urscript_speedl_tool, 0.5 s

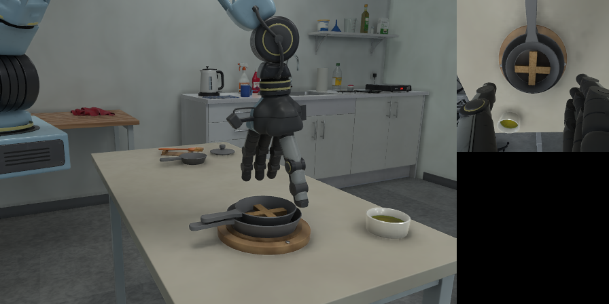R 102 230 742, 7 100 3, -36 0 93, 151, tips 0 -87 178, 30 92 177, 0 87 179, -30 88 181. Camera 336, 0 22 98, 100 -1 0

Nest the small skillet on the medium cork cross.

speedl(in_tool([0.001, 0.048, 0.001, 0.00, 0.00, -0.01]), a=5)
rq_move(10)
set_thumb([0.000, 0.011, -0.001])
set_index([0.000, -0.018, -0.001])
set_middle([0.000, -0.014, -0.001])
set_ring([0.000, -0.023, 0.001])
